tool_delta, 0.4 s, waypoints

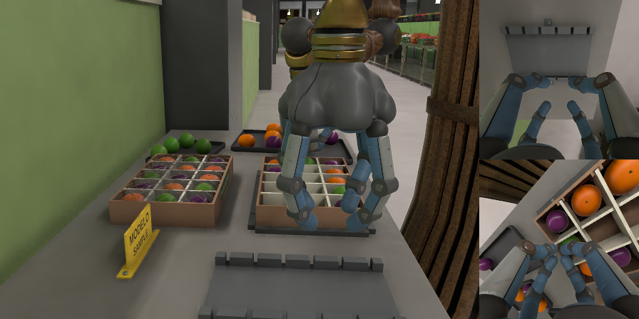R 180 290 1104, 16 97 17, -98 17 -2, 15, tips 0 -17 178, 17 0 178, 0 17 177, -17 0 177. L 111 215 514, 0 100 0, 77 0 64, 55, tips 0 37 179, 37 0 179, 0 -37 178, -37 0 179. Camera 1195, 0 28 96, 100 0 0

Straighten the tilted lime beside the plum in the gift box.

R500502514500500501496t500502499i497500499m500498499r502500499 L500500501500500500501t500500500i500500500m500500500r500500500
